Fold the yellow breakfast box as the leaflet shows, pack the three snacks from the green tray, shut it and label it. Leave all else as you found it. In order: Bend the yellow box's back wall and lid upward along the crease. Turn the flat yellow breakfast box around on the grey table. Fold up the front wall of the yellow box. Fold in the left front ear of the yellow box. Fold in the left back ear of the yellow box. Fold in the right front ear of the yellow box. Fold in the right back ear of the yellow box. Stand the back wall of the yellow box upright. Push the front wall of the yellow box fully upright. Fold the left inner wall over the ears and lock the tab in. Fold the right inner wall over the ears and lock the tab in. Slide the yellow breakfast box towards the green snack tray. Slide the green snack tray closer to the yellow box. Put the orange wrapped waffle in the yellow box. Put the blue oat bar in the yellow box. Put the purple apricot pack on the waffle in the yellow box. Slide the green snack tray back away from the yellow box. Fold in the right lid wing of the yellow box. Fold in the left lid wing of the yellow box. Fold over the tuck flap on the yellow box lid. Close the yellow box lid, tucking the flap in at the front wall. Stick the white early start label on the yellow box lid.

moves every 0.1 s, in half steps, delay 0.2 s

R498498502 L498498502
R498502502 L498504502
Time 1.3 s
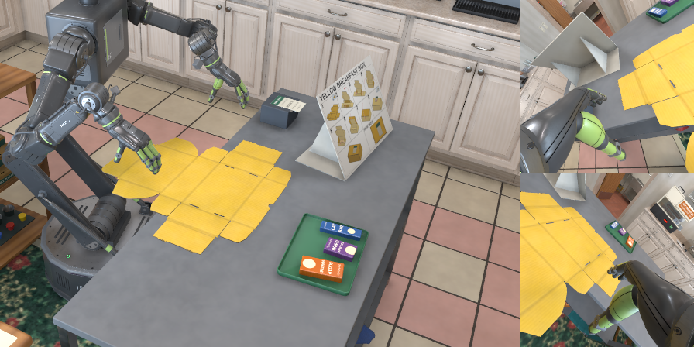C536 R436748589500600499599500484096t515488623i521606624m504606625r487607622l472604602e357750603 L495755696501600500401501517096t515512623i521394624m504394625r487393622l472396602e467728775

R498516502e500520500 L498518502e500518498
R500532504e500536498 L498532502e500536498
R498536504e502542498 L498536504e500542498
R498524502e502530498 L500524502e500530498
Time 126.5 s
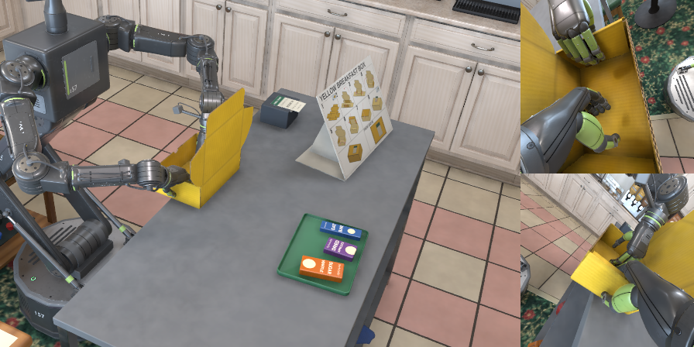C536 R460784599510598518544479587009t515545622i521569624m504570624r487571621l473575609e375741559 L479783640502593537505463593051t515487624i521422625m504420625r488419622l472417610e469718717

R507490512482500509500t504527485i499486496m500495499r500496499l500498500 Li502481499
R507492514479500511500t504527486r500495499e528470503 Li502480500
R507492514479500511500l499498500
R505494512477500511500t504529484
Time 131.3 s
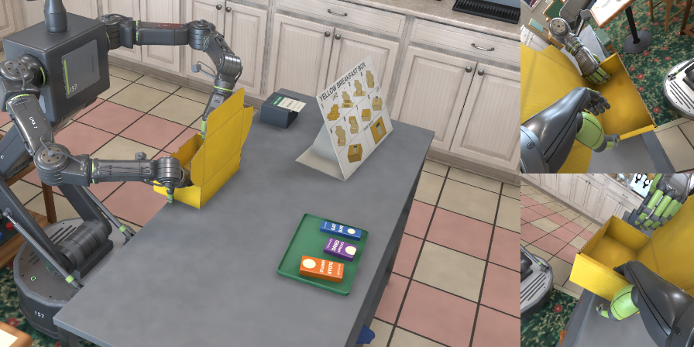C536 R461786600486598514547494588034t515522625i521571625m504570625r488572622l473574609e387738565 L486758651505599515534484593052t515487624i521420625m504420625r488419622l472417610e469713734

L507560510487506509500
L502564502491502510500e494536506
L500560502494500508500e496528502
Rm500507502 L500536500e496518502
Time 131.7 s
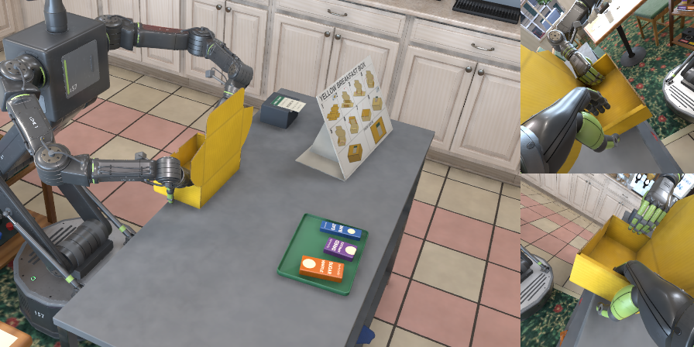C536 R461786600486598515547493588034t515522625i521571625m504571625r488572622l473574609e387738565 L489769656498600501546500589052t515487624i521420625m504420625r488419622l472417610e467724741

hold
hold
L498498500
hold
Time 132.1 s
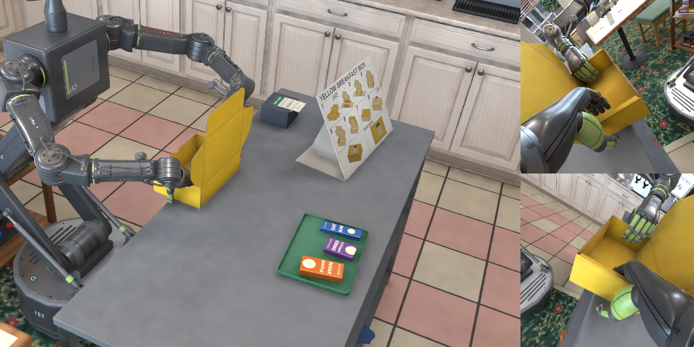C536 R461786600486598515547494588035t515522625i521571625m504571625r488572622l473574609e387738565 L489776656495600499546503589052t515487624i521420625m504420625r488419622l472417610e467726741

hold
L498498504
hold
hold
hold
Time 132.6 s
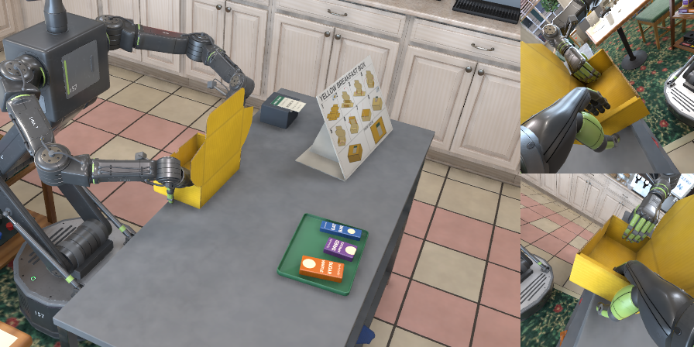C536 R461786600486598514547494588035t515522625i521571625m504571625r488572622l473574609e387738565 L488776657496600499546503589052t515487624i521420625m504420625r488419622l472417610e467726741

L502512500498500506500t500495500i500505500m500505500r500505500l500504500
L504526502495500512500
L504534504495500514500i500505500m500505500r500505500
L504532504497498512500i500501500m501500500l500503500
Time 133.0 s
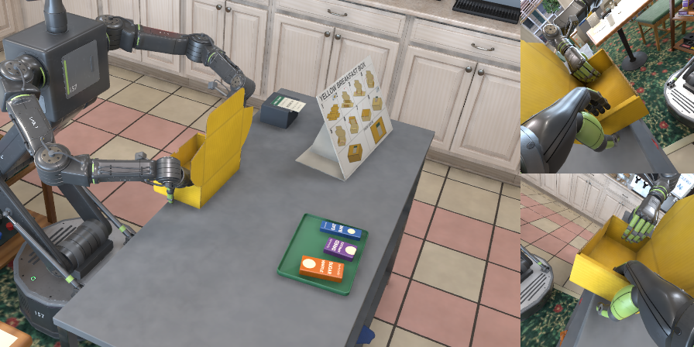C536 R461786600486598515547494588035t515522625i521571625m504572625r488572622l473574609e387738565 L489779657491600497546507589045t515483624i521423625m504424625r488423622l472420610e466728740

L502530502501500512500t500494500i500503500m500501500
L502526500507500512500t500499500i500501500
L502524498511500511500t500496500i500503500m500502500
L502520498512502507500t500502500i500499500m500501500
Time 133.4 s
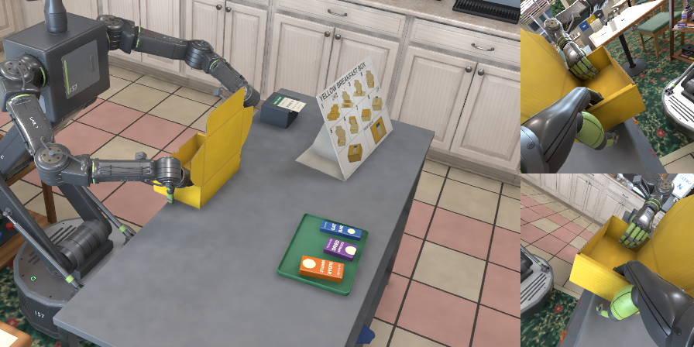C536 R461786600486598515547494588035t515522625i521571625m504572625r488572622l473574609e387738565 L489785657483598497545511589039t515480624i521426625m504425625r488425622l472423610e466732738

L500522500510502505500
L500528504m500499501
Rm500505502 L500534506508500502500
L500540506510500503500t500501501m499497502
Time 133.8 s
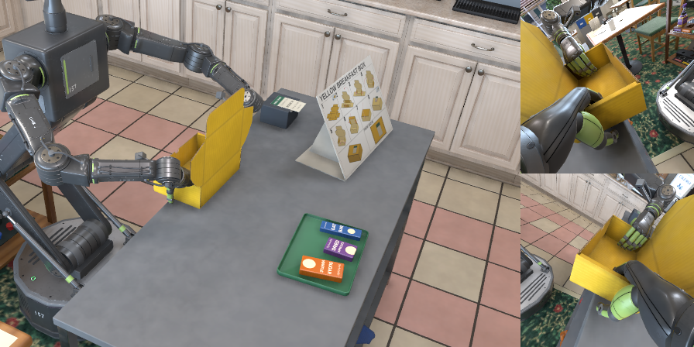C536 R461786600486598515547494588035t515522625i521571625m504573625r488572622l473574609e387738565 L489786657479598502545508589039t515480624i521426625m504427624r488426621l472423610e467733732

Rm500504502 L500542506
Lr499498501
Rm501503502 Lm499496503
Rm501502501 Lt499501500m499495503r498497502
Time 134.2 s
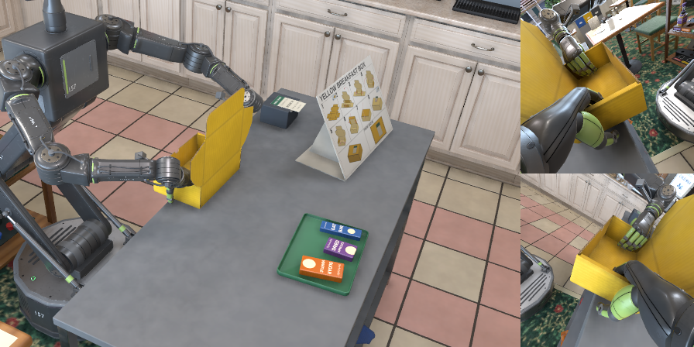C536 R461786600485598515547493588036t515522625i521571625m504574626r488572622l472574609e387738566 L489786656480598503545507589039t516481624i521425625m505428624r488426621l472423610e467733731

Rt500506500i500495500m500496500r500495500l500495500 L500540508t499496500i500504500m499501502r499503501l500504500
R500516502498500504500m500494500 L500532508m499502502
R500512504t500506500i500495500r500495500l500495500 L500522508506500500500i500504500m499503501r499503501
R498508502498500502500t500505500i500495500m500494500r500495500l500495500 L499512510504498498500t500495500i500504500m500503501r500504501l501505500
R498506502t500505500i500495500m500494500r500495500l500495500 L501504510504498498500t500495500i500504500m500503501r500504501e501490510
